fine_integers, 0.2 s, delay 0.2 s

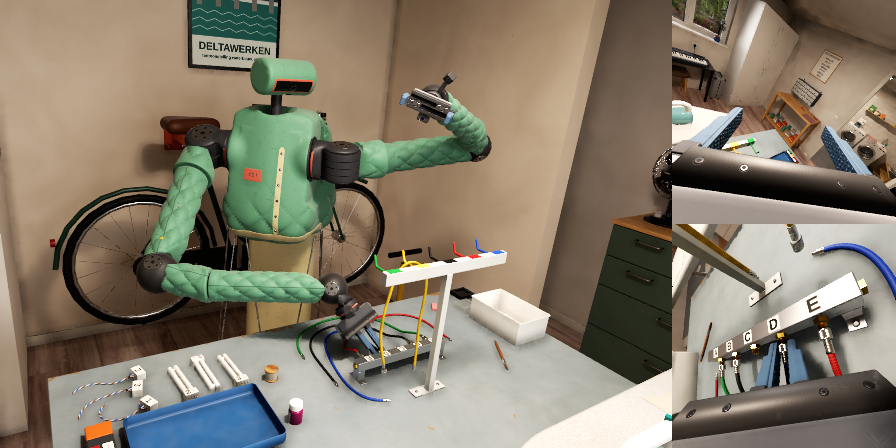R 549 455 44, 24 70 -67, 57 -67 -49, 12. L 448 500 687, 99 -11 -7, -9 -95 29, 110. Camera 1736 471 784, -94 -13 -31, -16 98 8
54922,45526,4412,-23054,-6095,-5892,1213,44812,50013,68656,21085,1927,19287,11000

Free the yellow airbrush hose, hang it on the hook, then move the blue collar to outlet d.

54784,45353,4271,-21270,-4228,-4170,720,44867,50240,68566,21072,1920,19293,11000
